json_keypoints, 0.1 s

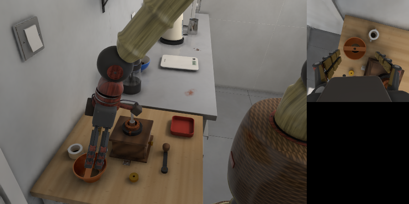R 654 139 105, 25 5 -97, 21 -98 0, 116. Camera 465 588 608, 5 -81 -58, -99 -9 4
{"arm": {"points": [623.9, 132.9, 220.7, 639.7, 206.0, 104.8, 667.9, 72.8, 104.5]}}

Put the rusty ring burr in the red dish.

{"arm": {"points": [629.1, 117.6, 240.3, 629.5, 187.4, 121.2, 651.2, 53.0, 120.4]}}
